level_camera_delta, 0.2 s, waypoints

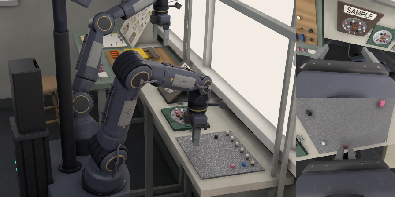R 175 807 1429, 0 100 0, 12 0 -99, 12. L 59 598 1988, 0 100 0, 37 0 -93, 110. Base. Camera 857, 0 41 91, 100 -1 0

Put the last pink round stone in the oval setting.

R499491539500495500488 L500500500 B500500500
